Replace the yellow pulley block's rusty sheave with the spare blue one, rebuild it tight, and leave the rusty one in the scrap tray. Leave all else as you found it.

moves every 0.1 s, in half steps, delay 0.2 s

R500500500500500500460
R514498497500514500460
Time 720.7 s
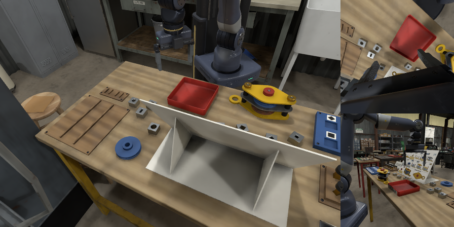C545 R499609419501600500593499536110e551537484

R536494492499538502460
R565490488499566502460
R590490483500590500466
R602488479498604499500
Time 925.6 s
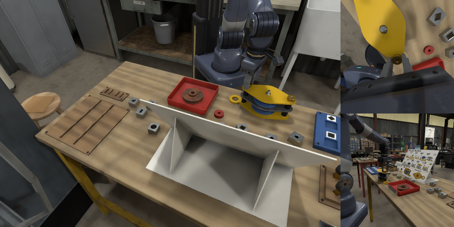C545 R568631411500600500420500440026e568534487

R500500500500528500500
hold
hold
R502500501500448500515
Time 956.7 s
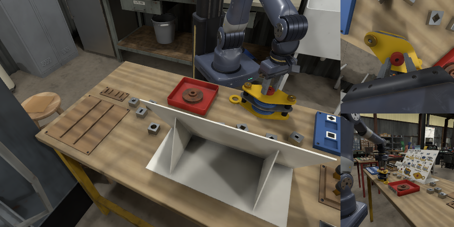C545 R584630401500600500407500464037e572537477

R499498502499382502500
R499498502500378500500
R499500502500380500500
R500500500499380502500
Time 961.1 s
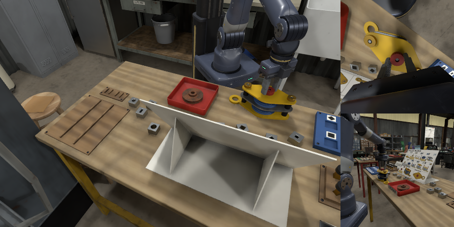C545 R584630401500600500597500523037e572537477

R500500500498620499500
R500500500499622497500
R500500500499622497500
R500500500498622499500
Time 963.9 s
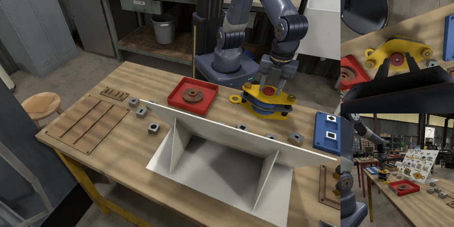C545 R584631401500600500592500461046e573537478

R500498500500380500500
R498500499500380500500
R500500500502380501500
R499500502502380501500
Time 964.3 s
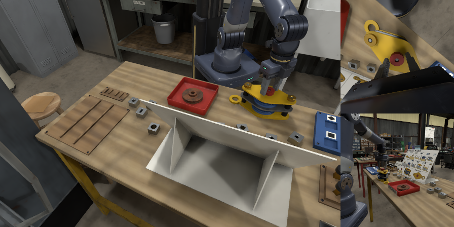C545 R584630401500600500587500549046e572537478

R499498502500380500500
R499498502499378502500
R500500500499380502500
R500500500500380500500
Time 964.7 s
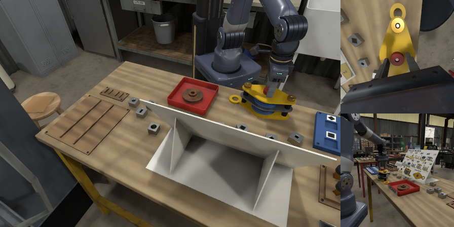C545 R584630401500600500505500600046e572537478

R499500502502378501500
R499500502501380503500
R500500500499380502500
R500498500500386500500
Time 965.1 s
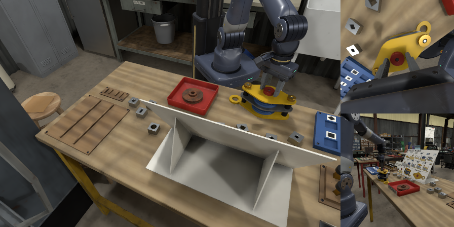C545 R584631401500600500433500574046e573537477

R499498502500428500500
R497500501500474500500
hold
hold
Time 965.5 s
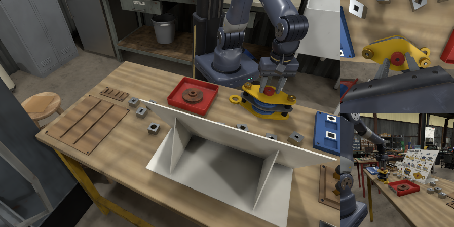C545 R584631401500600500400500508046e573537478

R500498500500550500460
R500498500500600500460
R499500502498622499460
R501500503499620497462
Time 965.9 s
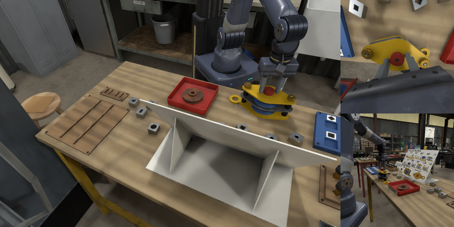C545 R584631401500600500402500520046e573537477

R502500501499620497500
R502500501499620497500
R502500501498620499500
R502500501498622499500
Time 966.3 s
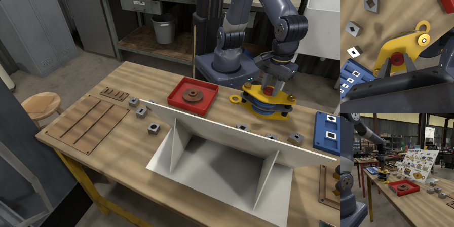C545 R584631401500600500455500589037e573537477

R502500501497620498500
R502500501497620498500
R500500500497620498500
R500500500498620499500
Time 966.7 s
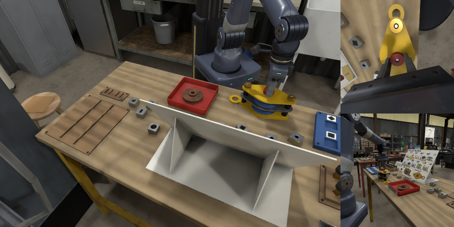C545 R584631401499600501542500591037e573537477

R500500500498620499500
R500500500498620499500
R500500500498620499500
R500500500498622499500
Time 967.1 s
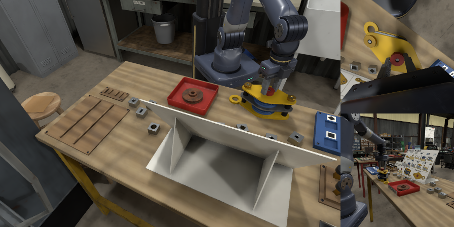C545 R584631401500600500597500524037e573537477

R500500500498622499500
R500500500498620499500
R500500500498622499500
R500500500498620499500
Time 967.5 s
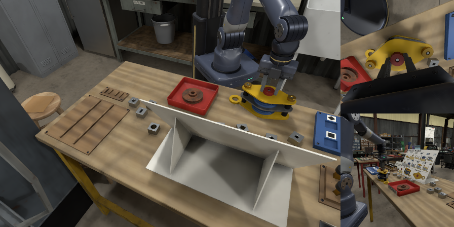C545 R584631401500600500579500439037e573537477

R500500500498622499500
R500500500497620498500
R500500500497620498500
R500500500498620499500
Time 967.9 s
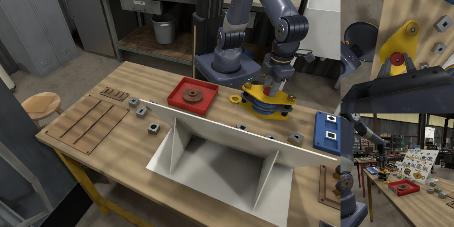C545 R584631401500600501501501400037e573537477

R499500502497622501500
R499500502497612501500
R499500502497570501500
R499500502499526502500
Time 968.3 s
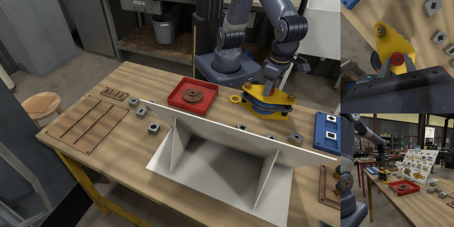C545 R584631401500600501422501437037e573537477

hold
hold
R499500502499450502514
R499500502499400502509
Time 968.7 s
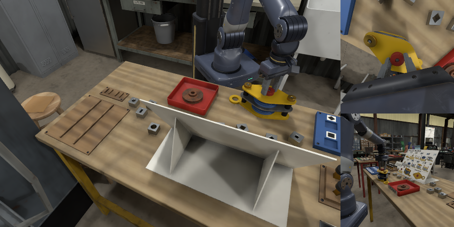C545 R584631401500600500407500464037e573537477

R499500502499380502500
R500498500501378503500
R500498500501378503500
R500498500500382500500
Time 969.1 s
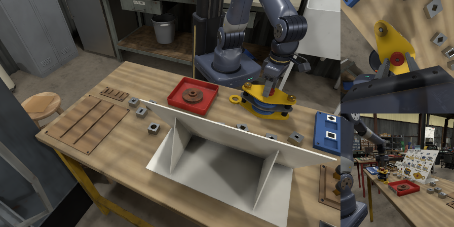C545 R584631401500600500441500419046e572537477

R499500502500380500500
R499500502502380501500
R500500500502380501500
R500498500500378500500
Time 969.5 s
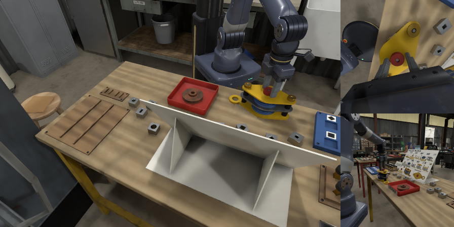C545 R584631401500600500527500404046e573537478

R499498502500378500500
R499500502499378502500
R498500499501380503500
R500498500502380501500
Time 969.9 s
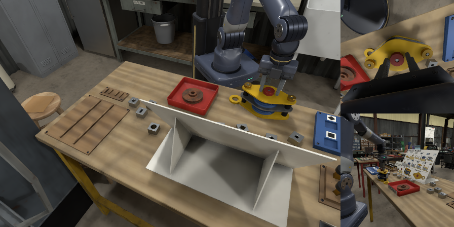C545 R584631401500600500592500462046e573537478

R499498502502380501500
R499500502500378500500
R499500502500380500500
R500500500499380502500
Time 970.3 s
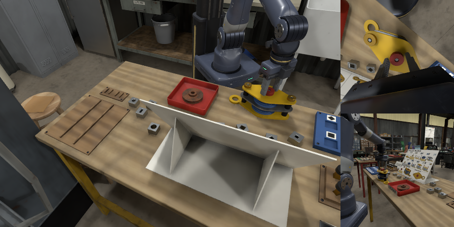C545 R584631401500600500587500549046e573537477

R500500500499380502500
R499498502502378501500
R497498501502380501500
R498500499500380500500
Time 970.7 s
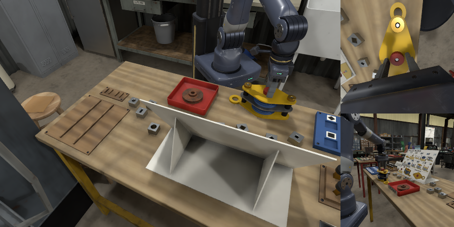C545 R584631401500600499516501599046e573537478

R500500500499380502500
R499500502499378502500
R499498502500380500500
R499498502502388501500
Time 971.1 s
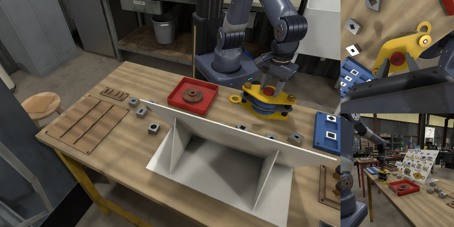C545 R584631401500600500433500574046e573537477

R500500500500430500500
R500500500500474500500
R499500502500496500500
hold
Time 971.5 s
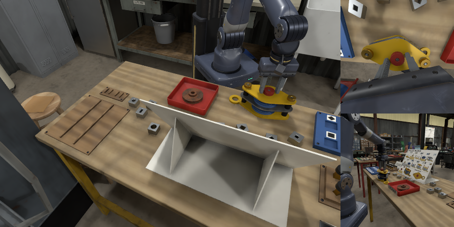C545 R584631401500600500400500509046e573537477

R500498500500508500460
R500498500500550500460
R499500502498596499460
R500500500498616499490
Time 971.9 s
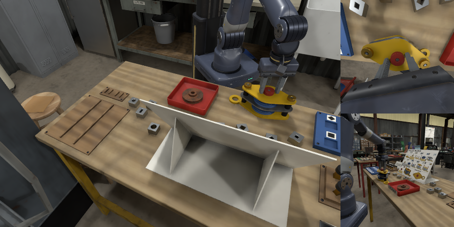C545 R584631401500600500400500509042e573537477

R500500500499620497490
R502500501499620497490
R502500501498622499500
R502500501498622499500
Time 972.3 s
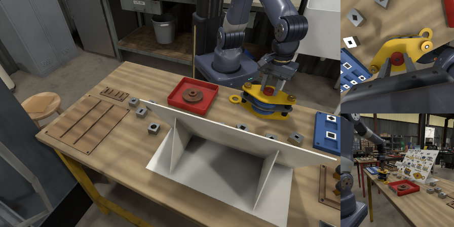C545 R584631401500600500436500577036e573537477

R502500501498622499500
R500500500497622498500
R500500500497620498500
R500500500497622498500
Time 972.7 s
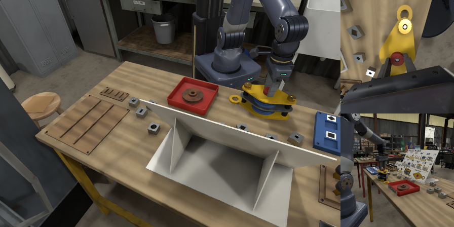C545 R584631401499600501520499598036e573537477

R500500500498622499500
R500500500498620499500
R500500500498620499500
R500500500498622499500
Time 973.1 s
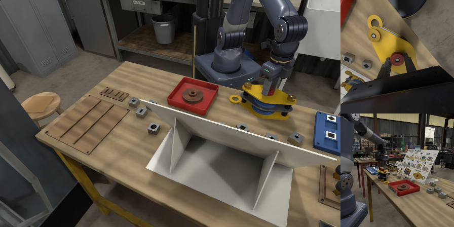C545 R584631401500600501590500544036e573537477

R500500500497618501500
R500500500497620501500
R500500500498622499500
R500500500498622499500
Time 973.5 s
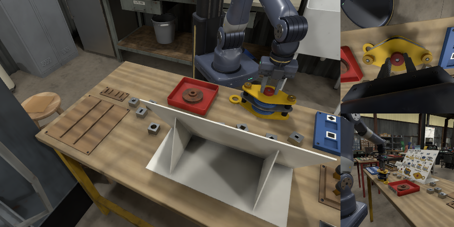C545 R584631401500600501591500458036e573537477

R500500500498620499500
R500500500498622499500
R500500500498620499500
R500500500497622501500
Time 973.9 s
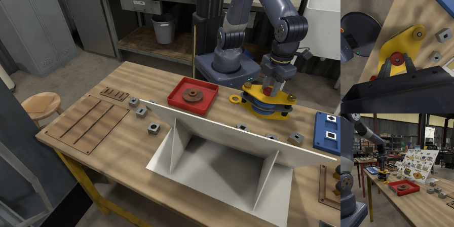C545 R584631401500600501523501403036e573537477

R500500500497620501500
R500500500496620499500
R500500500497612501500
R500500500497572501500
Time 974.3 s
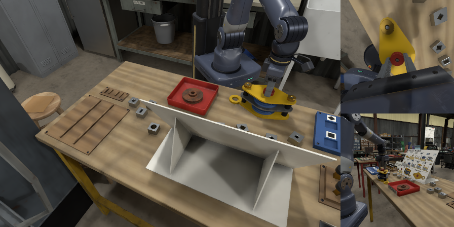C545 R584631401500600501438501421036e573537477

R500500500497526501500
hold
hold
R500498500499452502514
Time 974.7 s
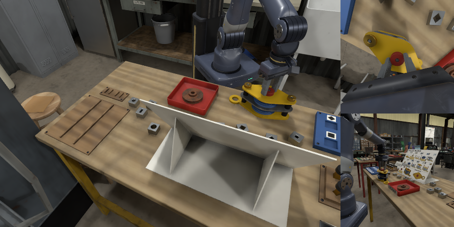C545 R584631401500600500407501464036e572537477

R500496500499404502510
R499496502499384502500
R499498502499384502500
R499500502500382500500
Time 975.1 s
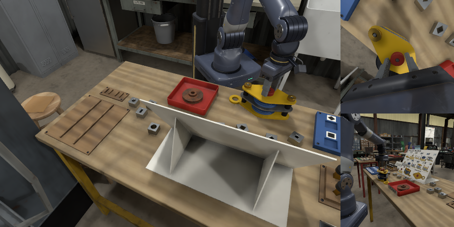C545 R584631401500600500424500435046e573537477

R499500502502382501500
R499500502502382501500
R500498500500382500500
R500498500500382500500
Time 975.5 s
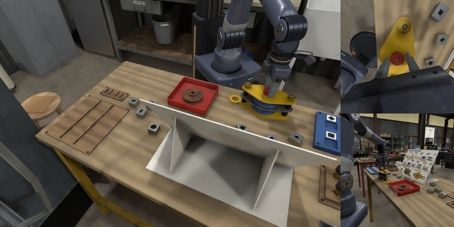C545 R584631401500600500501500400046e573537477

R500500500499382502500
R499500502499386502500
R499498502502386501500
R497498501502382501500
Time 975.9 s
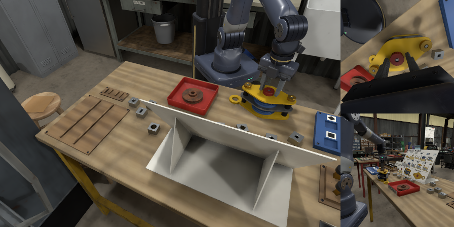C545 R584631401500600499584500445046e573537478

R498500499502384501500
R499500502500384500500
R500500500500382500500
R499500502499382502500
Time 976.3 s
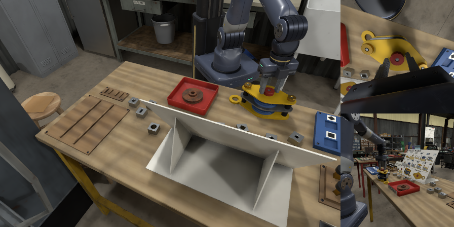C545 R584631401500600500598500518046e573537477

R500500500501382503500
R499498502502384501500
R500498500500382500500
R499500502500382500500
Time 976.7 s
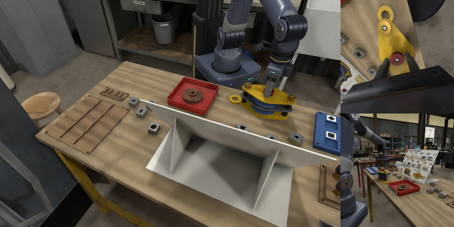C545 R584631401500600500549500587046e573537477

R499500502499382502500
R499500502499384502500
R500498500502392501500
R500498500502432501500
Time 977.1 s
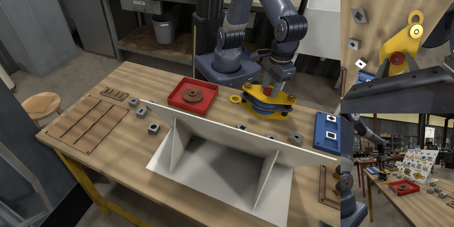C545 R584631401500600500465500594046e573537478

R500500500500474500500
R499500502
hold
hold
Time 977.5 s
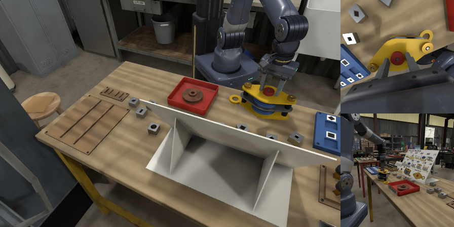C545 R584631401500600500423500563046e573537477

hold
R500498500500550500460
R500500500498600499460
R499500502498618499460
R499500502499620497462
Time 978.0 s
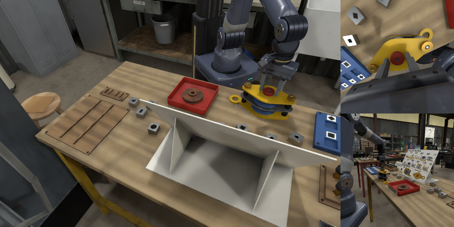C545 R584631401500600500433500574046e573537477

R500500500501620498500
R499500502500620500500
R499500502498620499500
R499502502498622499500
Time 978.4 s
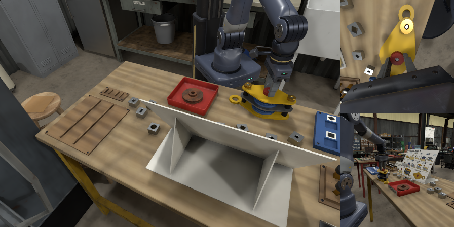C545 R584631401500600500515500599036e573537477

R499502502498620499500
R499504502498620499500
R499504502498620499500
R499506502500622500500
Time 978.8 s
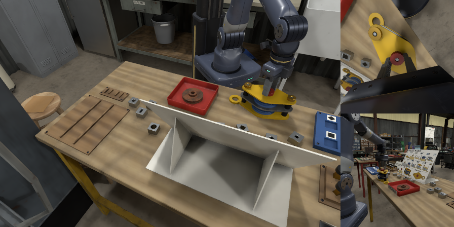C545 R584631401500600500587500549036e573537477

R501506503501620498500
R501506503499620497500
R501506503499620497500
R502506501499622497500
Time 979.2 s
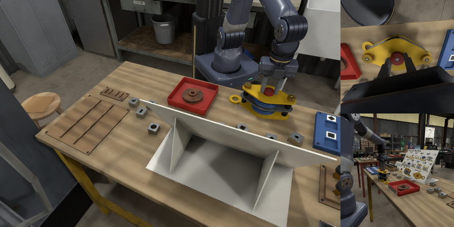C545 R584631401500600500593500462036e573537477

R502506501499618497500
R502506501499612497500
R502506501498572499500
R500506500498532499500
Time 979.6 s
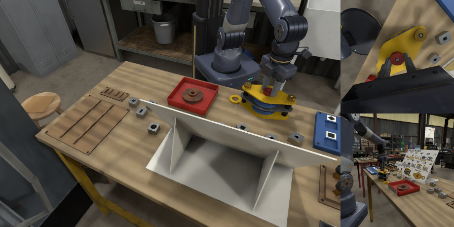C545 R584631401500600500529500404036e573537477

hold
hold
R499504502500546500500
R499504502500584500500
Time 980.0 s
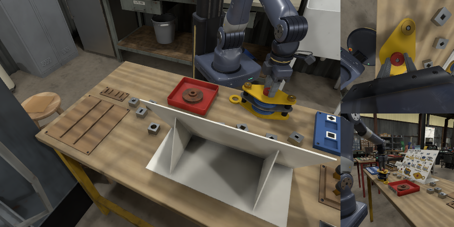C545 R584631401500600500499500400037e573537477

R499504502500564500500
hold
R499502502
hold
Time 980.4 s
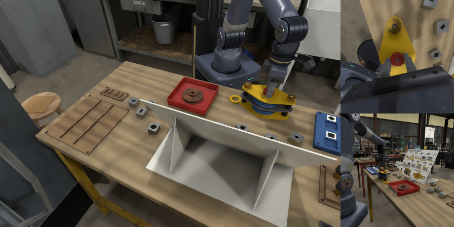C545 R584632401500600500462500407037e573537477

R499502502498504499523
hold
R499502502500504500500
hold
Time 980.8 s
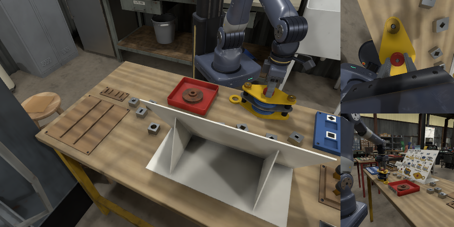C545 R584632401500600500461500408042e573537477

hold
hold
R497496501
R497484501
R500468500
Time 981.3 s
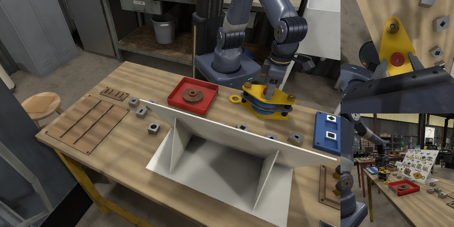C545 R584632401500600500459500409060e573537477

R500446500
R499428502
R499424502
R499432502
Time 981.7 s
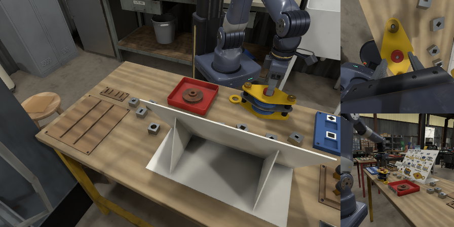C545 R584625401500600500459500409060e572536479

R499450502
R499468502
R500484500
hold
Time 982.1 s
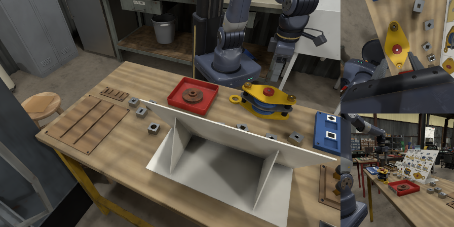C545 R584611401500600500459500409060e572535483

hold
hold
R499500502
hold
